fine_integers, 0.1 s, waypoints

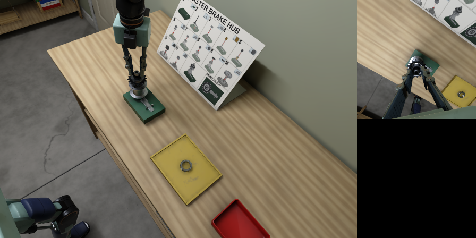R 591 191 1024, -1 1 -100, 72 -69 -1, 26. Base. Camera 317 -296 1573, 40 37 -84, 77 -64 8
59134,19055,102420,-28789,-12320,66,2629,0,0,0

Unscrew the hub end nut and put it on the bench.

59114,19022,102482,-30129,-8541,37,2631,14,-19,0
